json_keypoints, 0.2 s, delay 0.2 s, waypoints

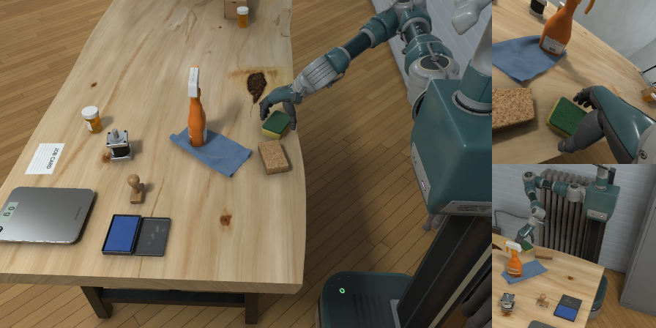R 385 -361 37, 0 1 -100, 89 -46 0, 85, tips 15 -3 124, 21 97 125, 4 97 125, -13 98 122, -27 96 106. Camera 444 617 841, 3 -70 -71, -100 -4 0
{"arm": {"points": [384.5, -362.4, 157.3, 338.2, -337.0, 37.4, 431.4, -385.9, 37.3], "thumb": [14.6, -3.5, 124.4], "index": [20.6, 96.7, 125.3], "middle": [4.2, 96.9, 125.3], "ring": [-12.7, 97.6, 122.0], "little": [-27.3, 96.2, 106.5]}}

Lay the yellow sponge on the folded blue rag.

{"arm": {"points": [384.3, -362.2, 143.7, 338.2, -337.3, 23.8, 431.0, -385.4, 23.7], "thumb": [14.7, -3.4, 124.4], "index": [20.6, 96.9, 125.2], "middle": [4.3, 97.1, 125.3], "ring": [-12.6, 97.8, 122.0], "little": [-28.2, 98.4, 106.0]}}
